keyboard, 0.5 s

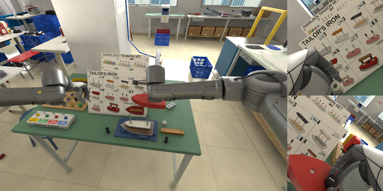R 45 473 548, 0 100 0, 12 0 99, 24, tips 15 30 134, 26 70 135, 6 70 135, -11 46 60. L -337 491 539, 0 100 0, -14 0 -99, 15, tips 16 -33 134, 25 -64 135, 6 -65 135, -11 -47 60. Base. Head 8 40. Camera 693, 0 65 76, 100 0 0

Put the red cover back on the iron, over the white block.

R> a60 f11 s20 e1 x15 L> x15
